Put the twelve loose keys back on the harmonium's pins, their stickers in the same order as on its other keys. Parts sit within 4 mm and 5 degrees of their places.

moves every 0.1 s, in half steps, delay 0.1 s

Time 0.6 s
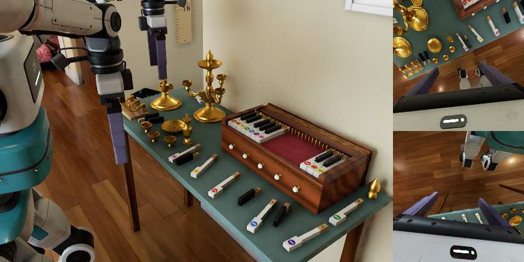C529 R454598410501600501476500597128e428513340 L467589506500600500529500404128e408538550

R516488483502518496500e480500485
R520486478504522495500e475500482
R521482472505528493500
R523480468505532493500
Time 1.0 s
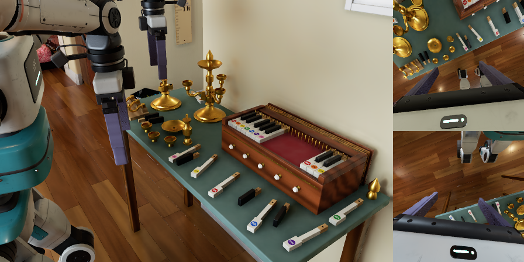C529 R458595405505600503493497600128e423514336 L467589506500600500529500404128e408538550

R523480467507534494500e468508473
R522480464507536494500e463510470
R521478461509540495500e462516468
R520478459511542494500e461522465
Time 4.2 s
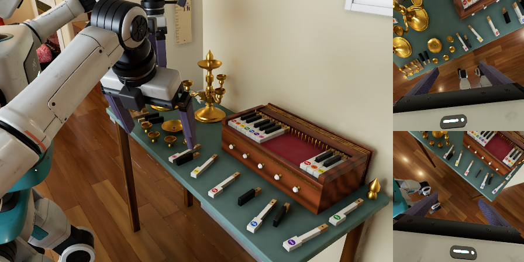C529 R479585397511591540592506460128e431560316 L467589506500600500529500404128e408538550

R509490504490518502500e516476514
R507488503490516502500e512472512
R506488501491514500500e509474510
R507490499494514499500e505478509
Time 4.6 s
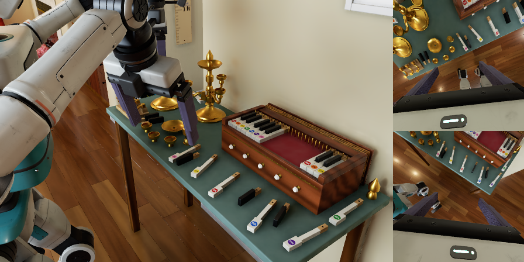C529 R481583397515594530585504447128e435553320 L467589506500600500529500404128e408538550

R506492496494512499500e503480508
R506490496494510499500e503480508
R503492497494510499500e502484505
R503494497496508498500e500488504
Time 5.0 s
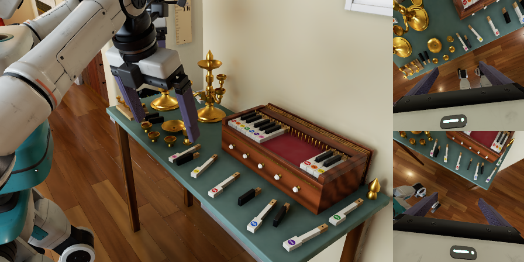C529 R482581397518595524580501440128e436548321 L467589506500600500529500404128e408538550

R503496499498506499500
R503498499
hold
hold
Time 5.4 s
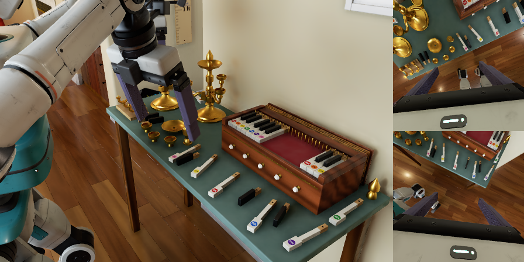C529 R483580396519595523578500437128e436547322 L467589506500600500529500404128e408538550

hold
B504500500
B514500500
R502500501 B527500500
B538500500
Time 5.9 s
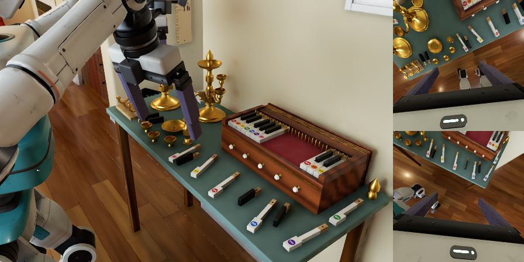C529 R486580397519595523578500438128e442547323 L470589507501600500529500404128e414538552

B548500499
B555500499
B560500500
B563500500
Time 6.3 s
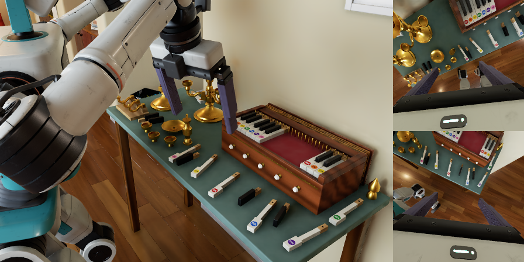C529 R504580402519595523578500437128e457547328 L489589513500600500529500404128e430538556

B562500499
B559500499
B553500500
B546500500
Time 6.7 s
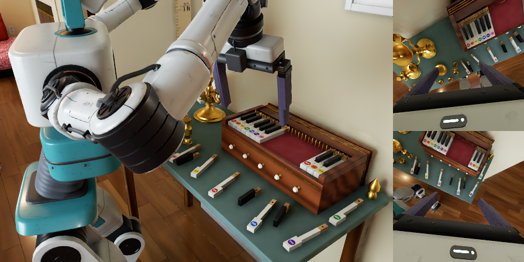C529 R533580411519595523578500437128e489547338 L518589521500600500529500404128e462538566

B536500500
B524500500
B512500500
hold
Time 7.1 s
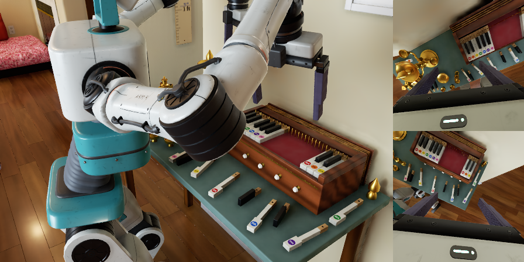C529 R547580415518596523578500437128e499547341 L532590525500600500529500404128e472538569

hold
hold
hold
hold
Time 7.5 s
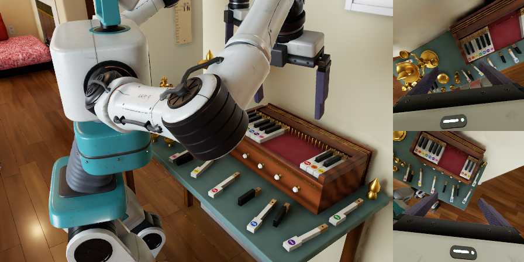C529 R547580415519595523578500437128e500547341 L532589525500600500529500404128e473538569

hold
R499500502500500500460 L497500501500500500460
R493500506500500500460 L493500506500500500460
R483504514500500500460 L484502511500500500460
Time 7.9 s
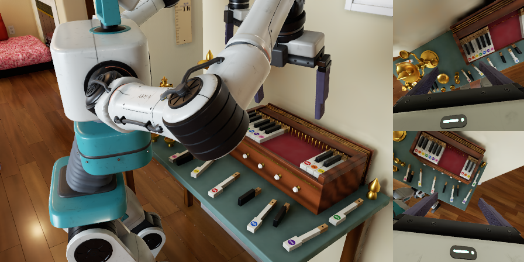C529 R546580416519595523578500437128e500547341 L531589526500600500529500404115e472539570

R469522537 L463518525500500500460
R454542556500500500460 L444536539500500500460
R443556571497500501460 L430552550499500502460
R438566578496502505460 L421560555499498502460
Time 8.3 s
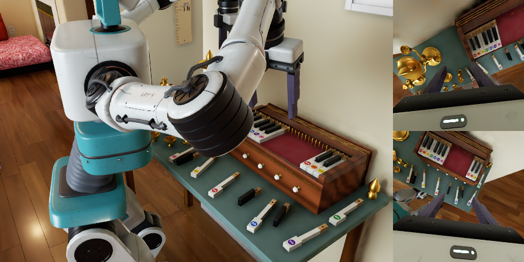C529 R539586425519596523578499437088e501547342 L522595532500600500529500404064e466541576

R437570579494502508460e543466552 L418564558500496504470
R436570577492504509460 L416566557501494507500
R434570576490504509500 L416566557500492509500
R433570578492504509460 L416564557500490511500
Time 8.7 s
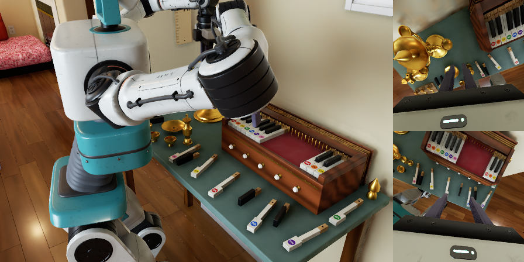C529 R525602442514598516576499435058e511540354 L504609545497600500532501405024e449550589

R435568579491504511480e554472617 L414562556500490511500
R435568579491504511500 L415562555500490509500
R435568579491504511500 L415562555500490509500
R435568579492504509500 L413562554500492511500
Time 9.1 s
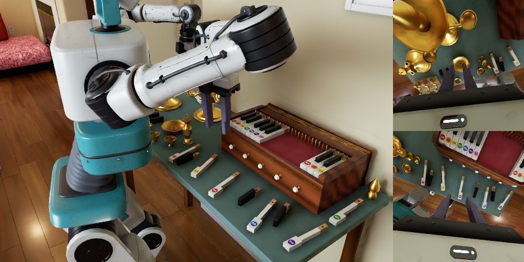C529 R508619461506600506574500433048e526534388 L483625559490600499540503409024e424562595

R435568579492506509500 L413562554500492511500
R434566580491506511500 L413560554500490509500
R435564583491504511500e496534634 L419556550500492509500
R436564581492504509500 L429554543501494507500
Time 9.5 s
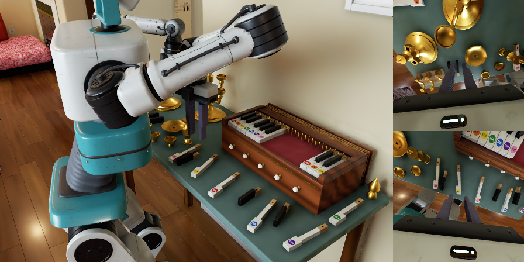C529 R495632477499600498572500430028e528538411 L466637569484599498545506411024e408567594

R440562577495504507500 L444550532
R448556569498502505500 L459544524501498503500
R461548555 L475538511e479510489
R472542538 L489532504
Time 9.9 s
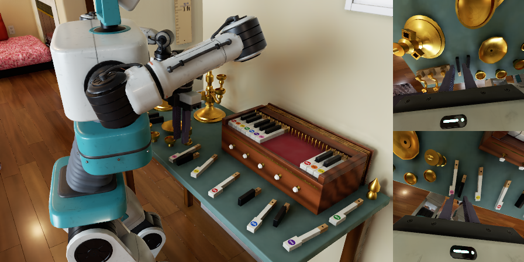C529 R481647494494600493570500429028e523550440 L454649575481598498547507412024e394571590

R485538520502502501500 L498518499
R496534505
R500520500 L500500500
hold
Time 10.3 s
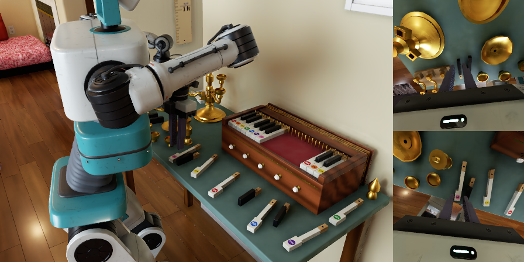C529 R479654496493600494569500428028e521554444 L454651575481598498547507412024e394571590

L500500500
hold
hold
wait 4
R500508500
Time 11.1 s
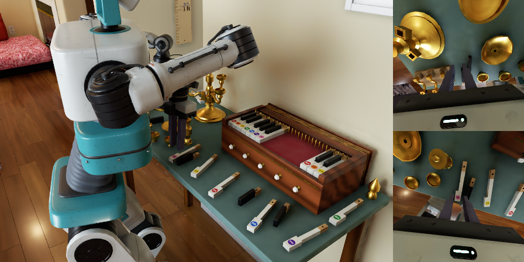C529 R479654496494600494570500428028e521554444 L454651575481598498547507412024e394571590

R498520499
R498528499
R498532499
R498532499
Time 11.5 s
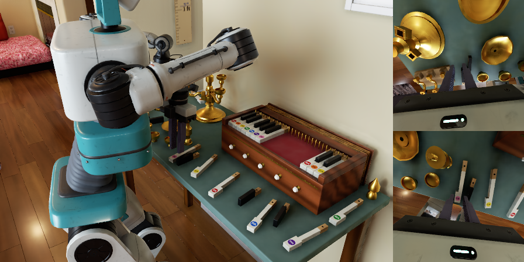C529 R479657496494600494570500428028e521556445 L454651575481598498547507412024e394571590

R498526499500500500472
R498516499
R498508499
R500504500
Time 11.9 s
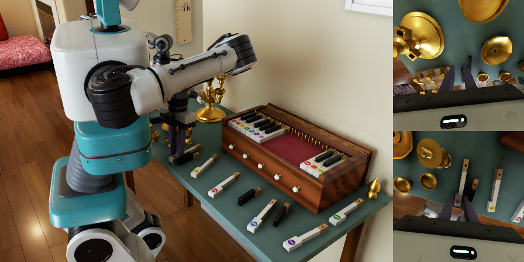C529 R479663496493600494570500428021e521559446 L454651575481598498547507412024e394571590

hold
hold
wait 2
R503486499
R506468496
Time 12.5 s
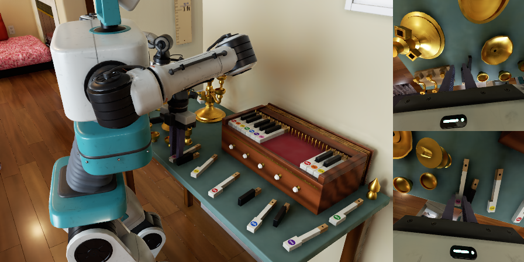C529 R479662496493600494570500428021e521559446 L454651575481598498547507412024e394571590

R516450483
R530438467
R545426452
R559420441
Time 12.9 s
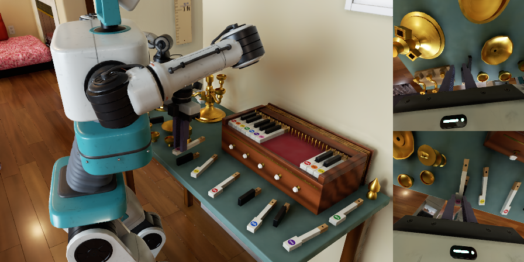C529 R484651491494600495570501428021e524553439 L454651575481598498547507412024e394571590

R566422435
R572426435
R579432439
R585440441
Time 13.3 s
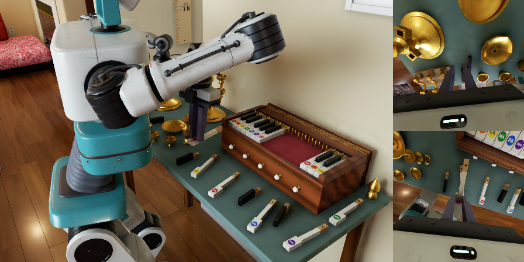C529 R501632475493600495570501428021e530541411 L454651575481598498547507412024e394571590

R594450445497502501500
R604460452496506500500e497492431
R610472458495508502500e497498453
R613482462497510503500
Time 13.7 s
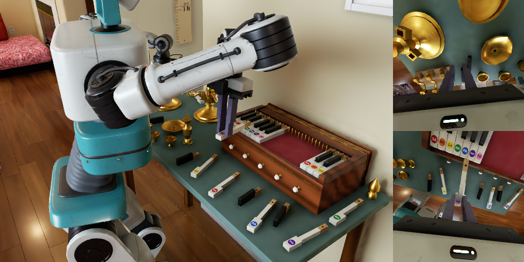C529 R520623465492599494568501426021e530540398 L454651575481598498547507412024e394571590

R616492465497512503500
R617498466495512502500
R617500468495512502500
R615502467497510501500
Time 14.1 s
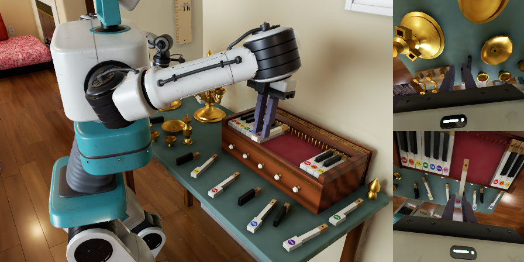C529 R549621456487599491560501420021e531545393 L454651575481598498547507412024e394571590

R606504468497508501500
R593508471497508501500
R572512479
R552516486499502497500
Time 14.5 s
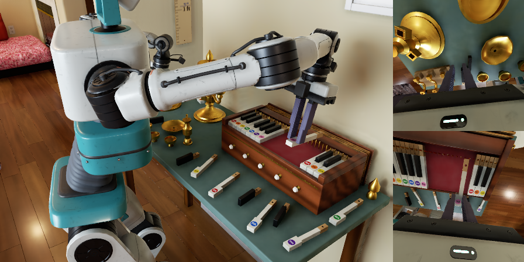C529 R569623450484598491555502417021e533550397 L454651575481598498547507412024e394571590

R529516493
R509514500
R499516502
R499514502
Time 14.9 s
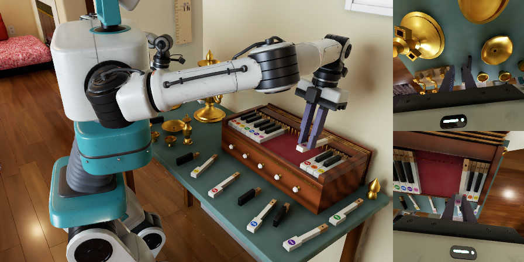C529 R573626449485598491555501416021e533552399 L454651575481598498547507412024e394571590

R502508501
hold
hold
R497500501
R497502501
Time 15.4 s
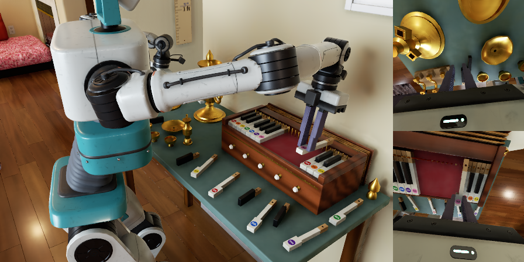C529 R573627449485598491555501416021e533552399 L454651575481598498547507412024e394571590

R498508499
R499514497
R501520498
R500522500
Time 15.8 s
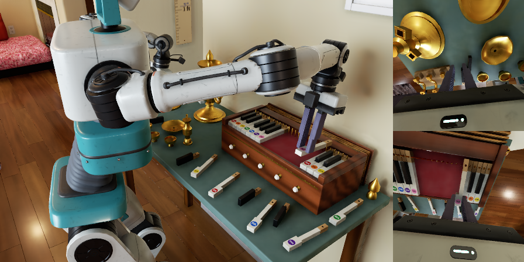C529 R572629449485598491555500417021e533553399 L454651575481598498547507412024e394571590

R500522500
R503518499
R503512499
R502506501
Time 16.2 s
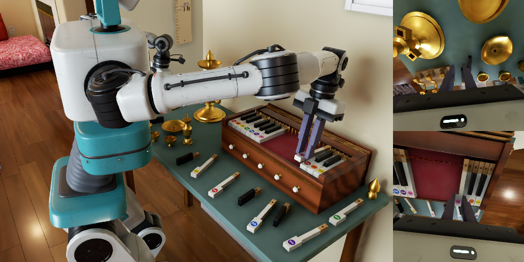C529 R572634448485598491555501417021e534556399 L454651575481598498547507412024e394571590

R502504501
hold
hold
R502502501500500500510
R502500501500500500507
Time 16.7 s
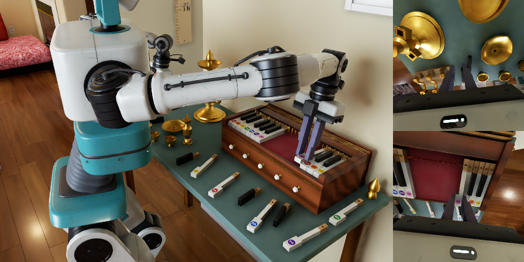C529 R572634448485599491555501417021e534556398 L454651575481598498547507412024e394571590

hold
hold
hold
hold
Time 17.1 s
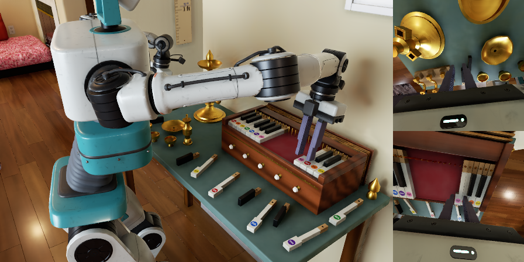C529 R573634449485599491555501417028e534556398 L454651575481598498547507412024e394571590

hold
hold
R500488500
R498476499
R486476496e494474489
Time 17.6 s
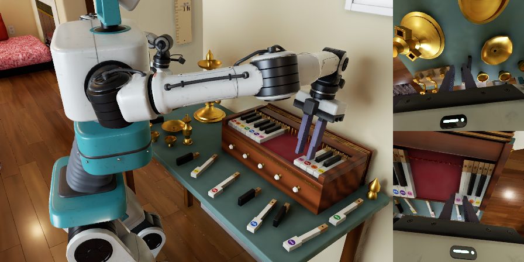C529 R572632449485599491555501417028e534555398 L454651575481598498547507412024e394571590

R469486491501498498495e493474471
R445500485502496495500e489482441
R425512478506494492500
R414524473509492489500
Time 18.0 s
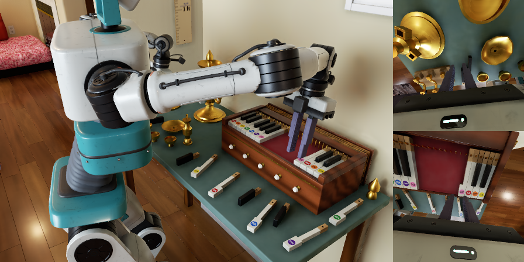C529 R564631446489599492557500418023e532551391 L454651575481598498547507412024e394571590

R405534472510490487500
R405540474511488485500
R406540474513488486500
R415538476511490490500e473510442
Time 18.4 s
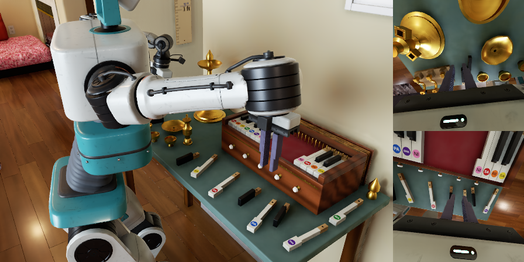C529 R544638440501600500563499422023e526550372 L454651575481598498547507412024e394571590

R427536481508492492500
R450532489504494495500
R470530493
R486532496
